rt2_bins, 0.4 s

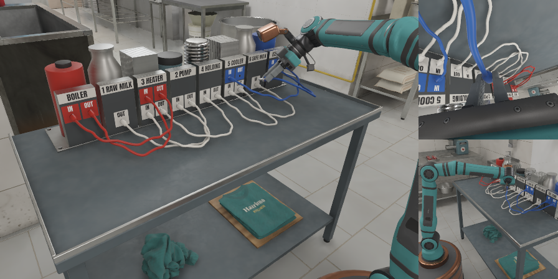R 721 165 186, 9 68 -73, -99 15 1, 16. Camera -304 639 568, 84 -21 -51, -23 -97 2

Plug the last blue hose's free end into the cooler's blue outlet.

0 173 127 127 126 126 54 254
